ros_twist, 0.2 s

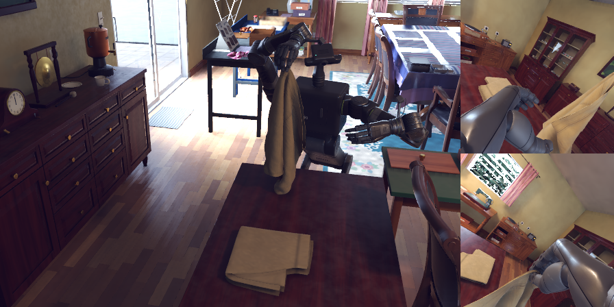R 558 15 562, 53 -4 -84, 84 7 53, 0, tips 15 37 125, 21 50 126, 3 48 126, -13 47 122, -28 49 109. L 545 312 351, -14 -93 -34, -98 18 -9, 75, tips 15 -2 124, 21 -91 126, 4 -92 125, -12 -92 122, -28 -94 108. Base. Camera 2190 648 1026, -79 -43 -44, -48 88 0

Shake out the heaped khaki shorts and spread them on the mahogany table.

right_twist: {linear: {x: 0.000, y: 0.000, z: 0.000}, angular: {x: 0.00, y: 0.00, z: 0.00}}
right_gripper: {position: 0.000}
right_thumb: {thumb_x: 0.000, thumb_y: 0.000, thumb_z: 0.000}
right_index: {index_x: 0.000, index_y: 0.000, index_z: 0.000}
right_middle: {middle_x: 0.000, middle_y: 0.000, middle_z: 0.000}
right_ring: {ring_x: 0.000, ring_y: 0.000, ring_z: 0.000}
right_little: {little_x: 0.000, little_y: 0.000, little_z: 0.000}
left_twist: {linear: {x: 0.000, y: 0.000, z: 0.000}, angular: {x: 0.00, y: 0.00, z: 0.00}}
left_gripper: {position: 0.074}
left_thumb: {thumb_x: 0.000, thumb_y: 0.000, thumb_z: 0.000}
left_index: {index_x: 0.000, index_y: 0.000, index_z: 0.000}
left_middle: {middle_x: 0.000, middle_y: 0.000, middle_z: 0.000}
left_ring: {ring_x: 0.000, ring_y: 0.000, ring_z: 0.000}
left_little: {little_x: 0.000, little_y: 0.000, little_z: 0.000}
cmd_vel: {linear: {x: 0.000, y: 0.000}, angular: {z: 0.00}}
